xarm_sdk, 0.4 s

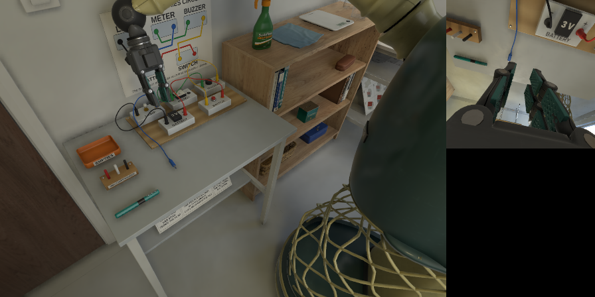R 776 45 189, -36 22 -90, -50 -87 -1, 27. Base. Camera 344 580 647, 27 -64 -72, -92 -38 0
arm.set_servo_cartesian([775.6, 44.5, 188.5, -179.3, 25.2, -29.6])
arm.set_gripper_position(204)
base.move(0.0, 0.0, 0.0)

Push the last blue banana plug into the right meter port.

arm.set_servo_cartesian([755.6, 77.5, 126.3, -178.9, 50.8, -30.1])
